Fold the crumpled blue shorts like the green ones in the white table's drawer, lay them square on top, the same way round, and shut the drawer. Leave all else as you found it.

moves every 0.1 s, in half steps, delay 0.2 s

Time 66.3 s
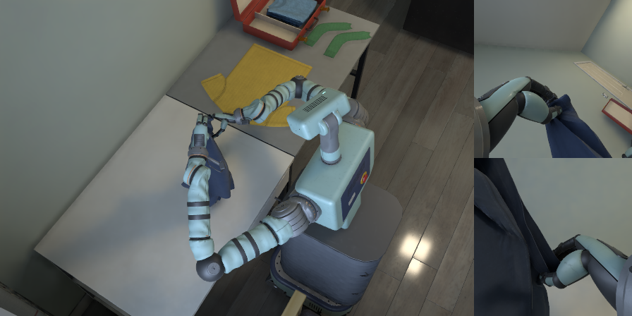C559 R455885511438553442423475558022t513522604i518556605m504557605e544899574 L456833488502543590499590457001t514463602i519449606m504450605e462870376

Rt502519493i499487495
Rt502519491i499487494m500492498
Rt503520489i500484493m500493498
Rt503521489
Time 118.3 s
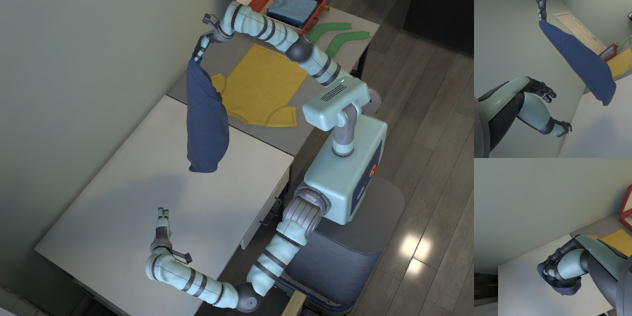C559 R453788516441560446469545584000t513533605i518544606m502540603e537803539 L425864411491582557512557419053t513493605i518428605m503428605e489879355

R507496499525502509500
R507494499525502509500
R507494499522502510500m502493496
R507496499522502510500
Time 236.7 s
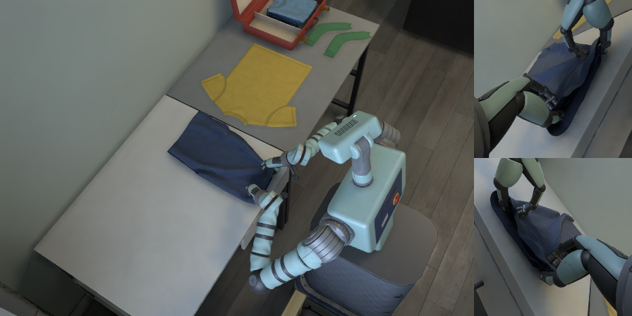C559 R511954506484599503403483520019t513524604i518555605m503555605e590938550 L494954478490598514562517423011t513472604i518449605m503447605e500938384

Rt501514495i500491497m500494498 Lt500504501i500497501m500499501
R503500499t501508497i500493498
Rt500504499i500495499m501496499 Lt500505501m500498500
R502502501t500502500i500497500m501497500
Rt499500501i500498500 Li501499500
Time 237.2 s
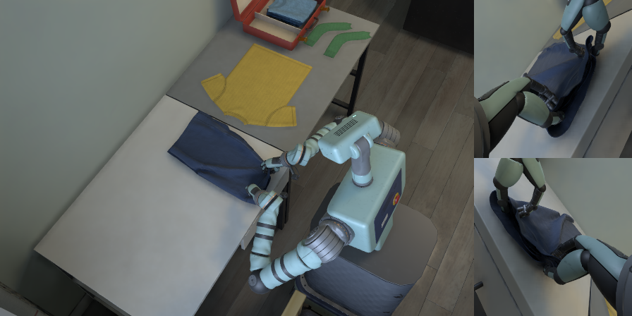C559 R510954505483599503404483520004t514534602i517550604m503552604e590938550 L494954478490598514562518423015t513473604i517446606m503447605e500938384

Rt499499501i500499500m500498500 Lt500505501
R503500499500500500500t500505498i500496499m500496499 Lt500498501i500504500m500504501
Rt501512495i500492497m500494498 Lt501490497i499508498m500503499
Rt501511496 Lt502477491i499516494m500508497
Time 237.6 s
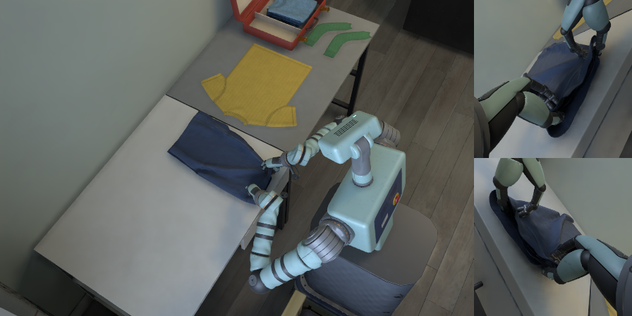C559 R511954506483599503404483520007t514531604i518549604m504552605e590938550 L494954478490598514562517423015t513474604i518446605m503446605e500938384

Lt503473487i499519492m500510496
Rt501518492i499488495m500492497 Lt503476487i499518492m500509496
Rt503525487i499483492m500489495
Rt503525486 Lt503476487i498519491m501508497
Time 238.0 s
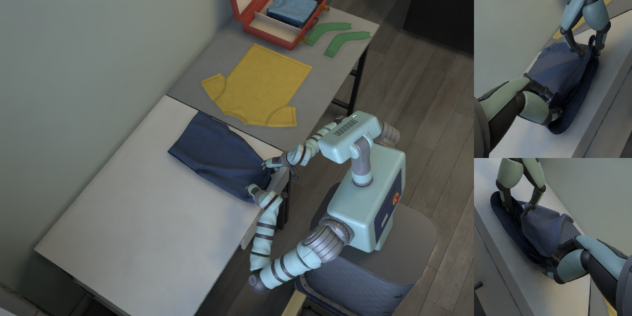C559 R510954506483598503404483520004t514533603i518548604m504551605e590938550 L494954478490598514562517423001t514465602i518451604m503451604e500938384

Rm501489495
R502502501t504525486i503482492 Lt503475486i498520490m501509496
Li497520491
Rm501489495
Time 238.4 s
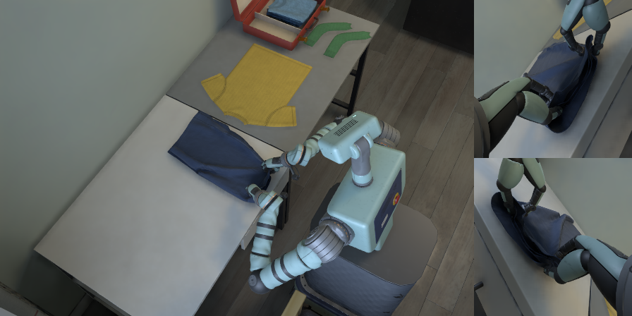C559 R511954505483598503404483520002t512535602i514548604m503550605e590938550 L494954478490598514562518423000t514464602i519451605m504451604e500938384

Ri500481491 Li498521490
Rm500489495 Lm500509496
Lt503474486
hold
hold
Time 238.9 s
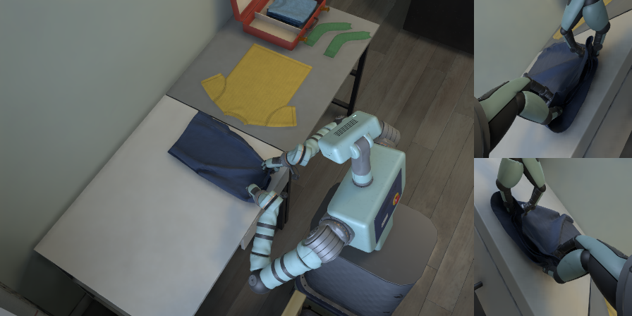C559 R510954506483598503404482520001t515534602i517548604m502549604e590938550 L494954478490598514561518423000t514464603i518451605m504452604e500938384

Li499522490m501509496
Rt502526486
Lt503474485
Lm500510495
Rm502489495
Lt503473485
R503494499 L501494498
R504484497498498499500 L502484496497502501500
R502470496499496497500t502526486 L503470495497504501500
R503456495501494498500i499480491 L504456493498504499500i499522489
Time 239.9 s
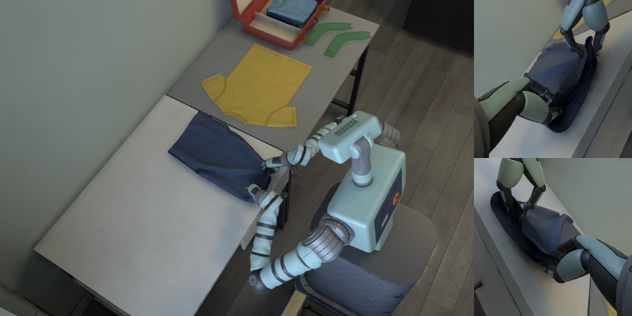C559 R511954506483598503404483520001t515535603i518548604m505549605e590938550 L494954478490598514561517423000t514465603i518452605m503453604e500938384

R506450492501492498500 L505450491498508499500
R506448492501490498500 L505448491498512499500
R505448491500488500500m499490495 L504448488498512499500
R504450488500486500500 L505450487498514499500
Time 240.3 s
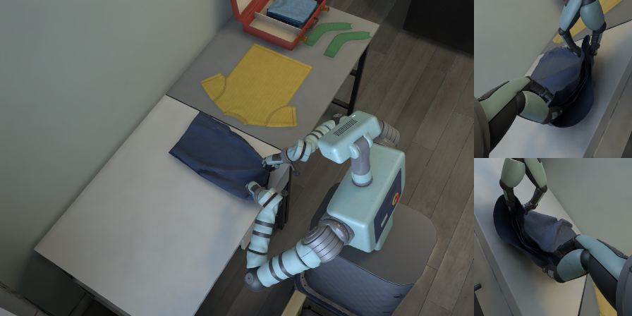C559 R511945504484599502402484515001t515535603i516548605m505547604e585934551 L494944477491599513557516419000t513465603i517452605m503453604e495932385

R505450487498484499500t503527485i500479490 L507450488500516500500
R507450488500484500500 L505450487500516500500m501509496
R506450485500484500500m501490496 L503448486500516500500
R503448486500484500500 L502448488500514500500
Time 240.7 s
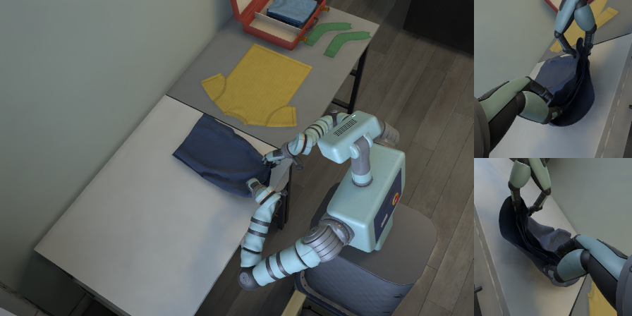C559 R512934502484599500401484504000t515534603i517548605m503547604e580929554 L495934474492599513548515414000t513465603i516452605m503453604e489924383

R502448488500486500500m501490495 L501450489500512500500t504472484
R501448489499490502500 L501450489502510501500
R500448491498492504500 L499450488502508501500
R499450488498494504500 L499450488502508501500i500523489e491474495
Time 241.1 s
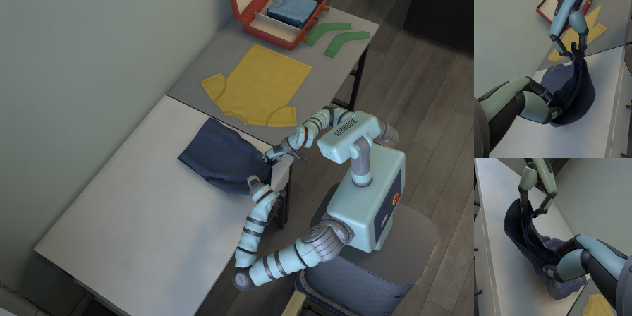C559 R512925499485599499401485494000t515534603i518548605m504546605e576923555 L495924472494599514540515409000t513465603i516452605m503453604e486918382

R499450488499494502500m500490495 L499448488504508502500
R499450488501492503500 L498450490504506502500m501509495
R499448488500492504500t502528485 L498450490502506501500
R498448490498492504500 L497450489503508499500
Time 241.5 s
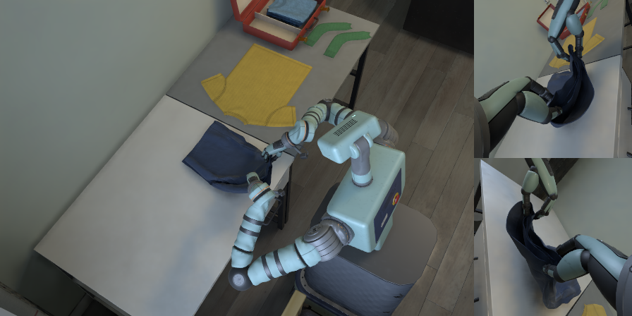C559 R511913497482598497402482488000t515534603i518548605m503546605e570912557 L494912469493598517533518407000t514465603i517452606m503453604e483909379

R498456492499494502500e481478497 L498456490503506499500
R499466493501496503500t502528484i498478489 L499466493502504501500
R502478496m502489494 L500478496
R503488499 L501490498
